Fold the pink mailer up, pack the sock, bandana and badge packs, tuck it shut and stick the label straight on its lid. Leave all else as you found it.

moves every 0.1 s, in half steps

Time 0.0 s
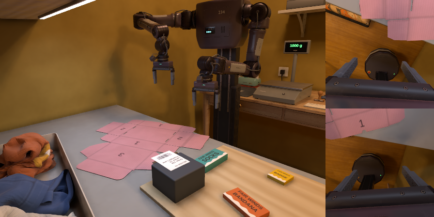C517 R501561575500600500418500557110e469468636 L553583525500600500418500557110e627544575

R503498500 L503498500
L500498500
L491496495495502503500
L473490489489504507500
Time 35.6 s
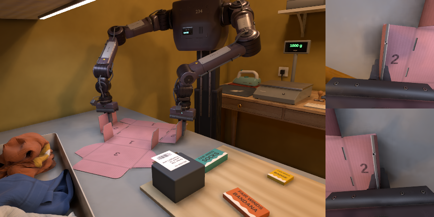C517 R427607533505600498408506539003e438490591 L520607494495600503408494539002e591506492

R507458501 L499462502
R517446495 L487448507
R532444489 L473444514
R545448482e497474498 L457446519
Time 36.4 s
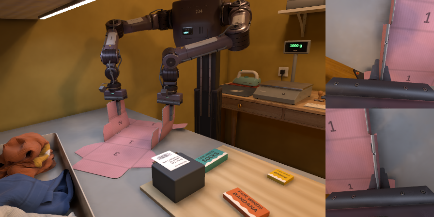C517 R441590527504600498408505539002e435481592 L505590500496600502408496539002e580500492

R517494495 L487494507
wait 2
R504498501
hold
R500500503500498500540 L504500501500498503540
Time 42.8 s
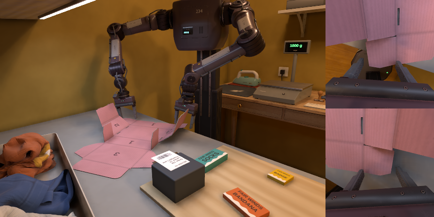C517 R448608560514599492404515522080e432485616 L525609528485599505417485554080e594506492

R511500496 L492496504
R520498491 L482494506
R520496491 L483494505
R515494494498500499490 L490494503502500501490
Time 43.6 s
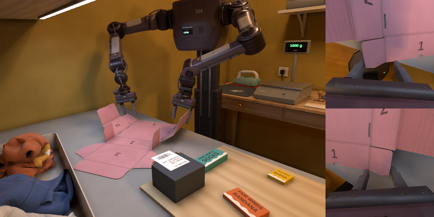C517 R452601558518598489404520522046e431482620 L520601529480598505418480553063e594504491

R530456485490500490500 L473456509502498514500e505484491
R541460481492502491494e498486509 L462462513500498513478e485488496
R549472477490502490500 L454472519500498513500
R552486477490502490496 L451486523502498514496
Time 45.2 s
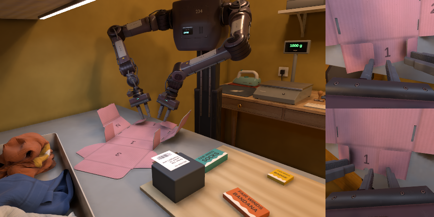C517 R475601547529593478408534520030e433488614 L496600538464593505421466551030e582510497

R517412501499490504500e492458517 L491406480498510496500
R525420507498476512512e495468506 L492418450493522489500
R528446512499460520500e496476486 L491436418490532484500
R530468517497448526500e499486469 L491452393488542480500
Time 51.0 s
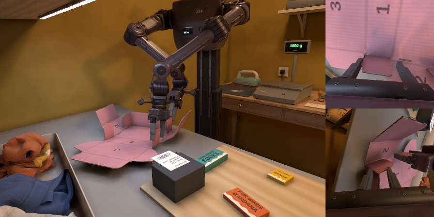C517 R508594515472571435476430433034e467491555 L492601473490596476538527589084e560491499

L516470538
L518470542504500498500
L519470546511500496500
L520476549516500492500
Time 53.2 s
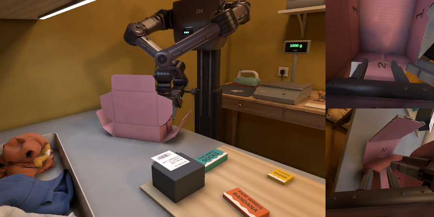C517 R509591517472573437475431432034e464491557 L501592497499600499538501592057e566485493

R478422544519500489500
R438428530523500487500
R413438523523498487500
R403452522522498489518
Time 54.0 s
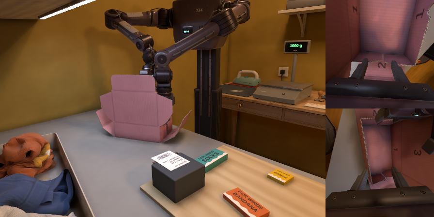C517 R474569529486591460462458417058e433468598 L501592497500600499538501592057e566485494

R393490525504540470500e483498614
R400492520502552463500
R407496518501558460500
R411498518502558458500
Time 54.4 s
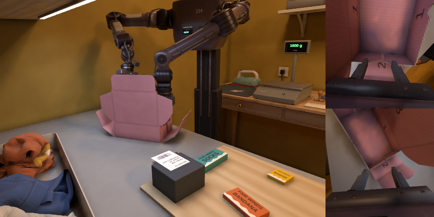C517 R450567534498594465426475438058e431468621 L501592497500600499538501592058e566485494

R413496515501558460500
R413494515501560460500
R415494514501558460500
R416498512499556463500
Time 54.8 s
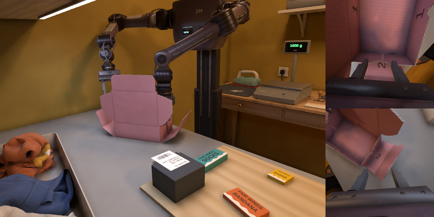C517 R430566537512593464402504478058e432470630 L501592497500600499538501592057e566485493

R433514500499550476500
R449528490502540491500e496506473
R458534482501536498500e492508465
R458534482501538498500e496510466
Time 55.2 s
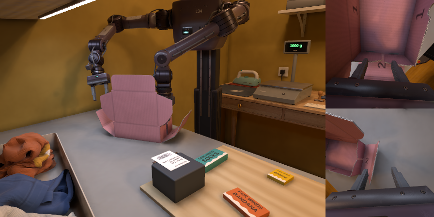C517 R417572536510591460402516512058e431472627 L501592497500600499538501592057e566485493

R457536486501538498500
R459532488500534500500
R478520493500520500500
R494504498500506500500
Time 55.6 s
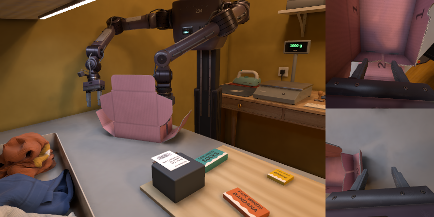C517 R408579533502591459408517535058e431475621 L501592497500600499538501592057e566485493

hold
hold
R521528493498500496500
R536554487496500492500
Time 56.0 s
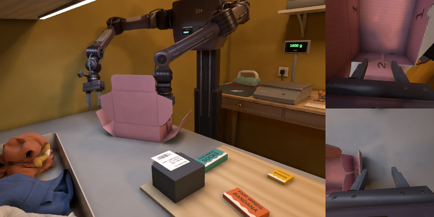C517 R409579533502591459408518535058e431476620 L501592497500600499538501592057e566485493

R541546487496500489500
R541518484494500485500
R542508485492500484500
R545508485492500484500
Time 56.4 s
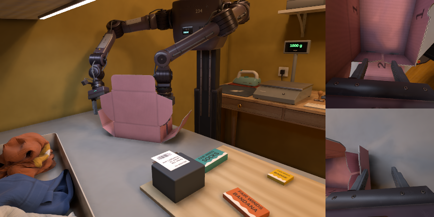C517 R418588529512588455411530535058e431480618 L501592497500600499538501592057e566485493

R560514479493498479500
R566516476492500478500e502520478
R566516476492500481500e504518483
R562510477494500485500e504518485
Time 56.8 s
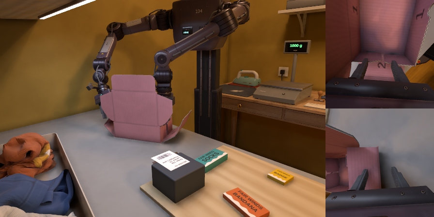C517 R431591524526583450417545532058e432484615 L501592497500600500538501592057e566485493

R553504481e503512487
R548500485500498500500e501504486
R548500485504498514500
R551504484510500526500
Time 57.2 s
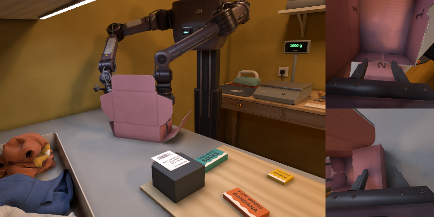C517 R442591520525582449417545532058e432485613 L501592497500600500538501592057e566485493

R549508483513500531500
R542514485515500532500
R523518493513500531500
R506524499512498533482
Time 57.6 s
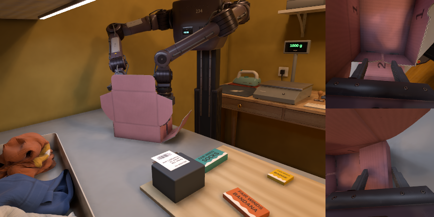C517 R450594517505591458409521535058e433485605 L501592497499600500538501592057e566485493

R496530502512500533500e512510450
R493536502510500529500e515512446
R490534503508500522500
R488532506504500514500
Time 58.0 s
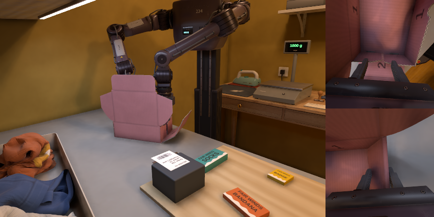C517 R449601517485593465407499536040e436488595 L501592497499600500538501592057e566485493

R492526507504500508500
R495516503504500508460
R497506500
R496504502
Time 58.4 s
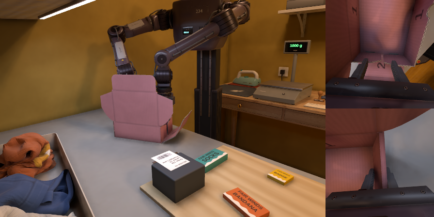C517 R447605518483592466407496536018e436490594 L501592497500600499538501592057e566485493

R493506505
R495504503
R491504505503500505500
R489502504503500502500
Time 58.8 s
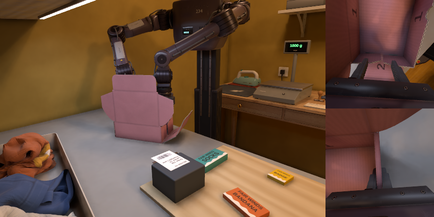C517 R447605518485592465407498536009e436490595 L501592497500600500538500592057e566485494

R491502505502500501500
R495502506500500497500
hold
hold
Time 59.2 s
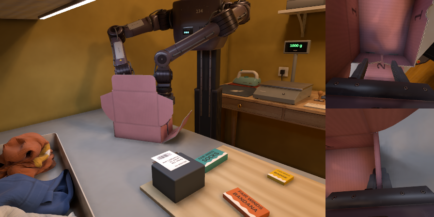C517 R446605518486592465407500536008e436490596 L501592497499600500538500592057e566485494

hold
R496502505500500500508
R496506505
R496514505
R496522505
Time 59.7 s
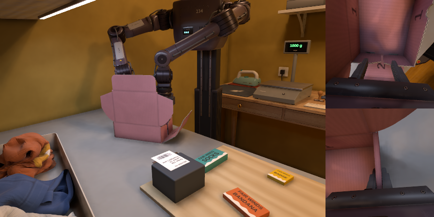C517 R446605518486592464407500536009e436490596 L501592497499600500538500592057e566485494

R496530505
R497534507
R497528507
hold
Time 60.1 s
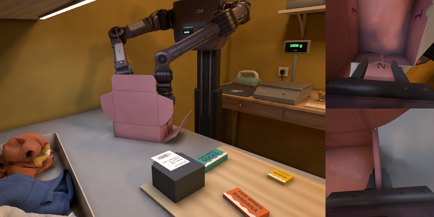C517 R446608518486593465407500537009e437492595 L501592497499600500538501592057e566486494

hold
R498514506 L509478507498498512500
R498508506 L518450512497492523500
R498506506 L531436509503478525500
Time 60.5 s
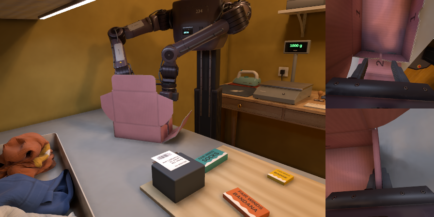C517 R446608518486593465407500536009e436492596 L504585498488599498533505594057e575483489

L541440507513464518500
L550448504522452510500e589488479
L554452502528446507500
L556454501529444505500
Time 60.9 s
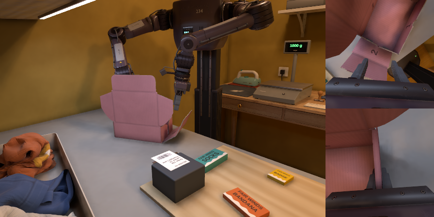C517 R446608518486593465407500536009e436492596 L514575499479598507501493600057e597480483

L555462498527444504500
L547490489515452504500
L541520481502460504500
L536534477496464505500
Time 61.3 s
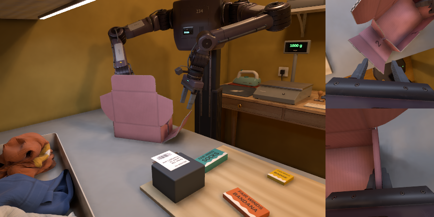C517 R446608518486593465407500536009e436491596 L526573495471595508462481590057e614482485

L536536477495464503500e541510510
L536534477495464503500
L537534476493464505500
L539536477493464505500
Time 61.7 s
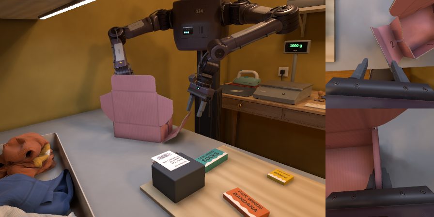C517 R446608518486593465407500536009e436492596 L534581490468595495438483577057e624485488

L537534476495464503500
L537532476495464503500
R499506504500498500500 L537534476493464505500
L537534476493464505500
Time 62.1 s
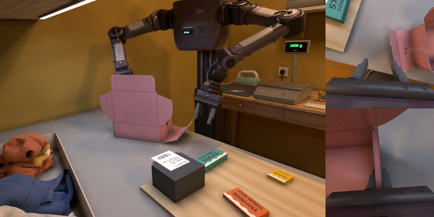C517 R446608518486593465407500536009e436492596 L542589484468593483420483558057e632488491

L537534476495464503500
L539534477495464503500
L537530479495468503500e511508509
L523518487496480502500
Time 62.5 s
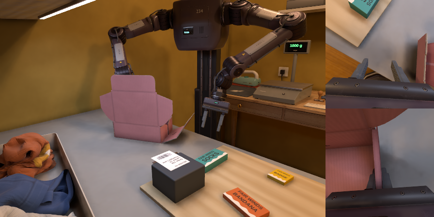C517 R446608518486593465407500536009e436491596 L551596479472591471408483536057e636491494

hold
hold
hold
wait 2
L496498502
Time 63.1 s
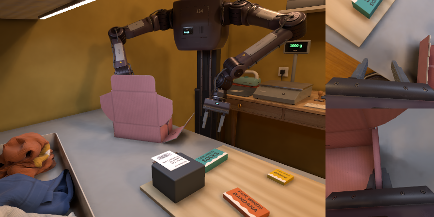C517 R446608518486593465407500536009e436491596 L551596479472591471408483535057e636491494

hold
L496498502
hold
hold
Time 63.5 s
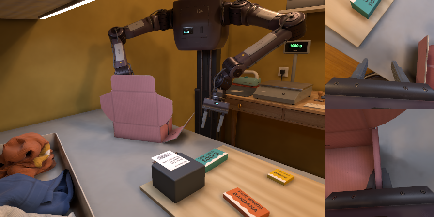C517 R446608518486593465407500536009e436491596 L550596479472591471408483535057e635491494

L477490510500500503500
L451480520502500504500
L442476525502500504500
L440476524502500504500
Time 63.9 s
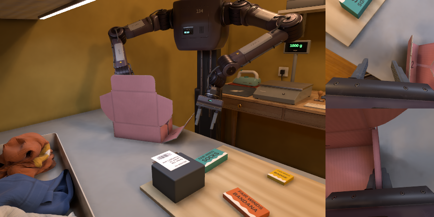C517 R446608518486593465407500536009e436491596 L541593482469591472409480535057e631493492

L443484523503500510500e466506488
L447490522506500515500
L448494523508500516500
L446496523506500518500
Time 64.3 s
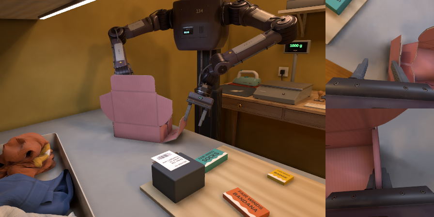C517 R446608518486593465407500536009e436491596 L530590486461589475411470534057e626495491

L436502526507502521500
L435508527508500522500
L436510526507500521500e469524501
L443512523506500515500e463520498
